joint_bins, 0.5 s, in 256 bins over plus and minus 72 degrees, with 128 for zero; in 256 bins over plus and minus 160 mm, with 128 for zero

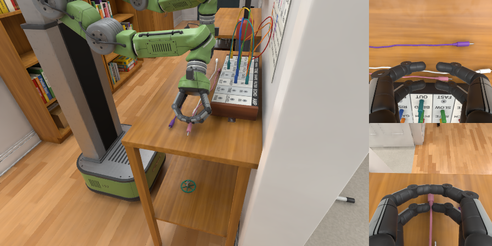R joints -5 7 32 56 97 116 -41, 551 -336 801, 4 -70 -71, -100 -6 0, 0, tips 19 -5 131, 18 4 131, -18 9 131, -18 -8 131. L joints -15 -8 71 39 46 -128 -29, 511 78 828, -2 0 -100, 0 100 0, 16, tips 18 16 130, 18 -16 131, -18 -16 131, -18 16 130. Torso joints 682. Base. Camera 687 -801 1183, -25 75 -61, 96 28 -4

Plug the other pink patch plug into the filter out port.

138 119 142 139 147 143 105 0 128 128 128 128 128 128 128 128 128 128 128 128 128 128 128 128 128 128 128 32 128 128 128 128 128 128 128 128 128 128 128 128 128 128 128 128
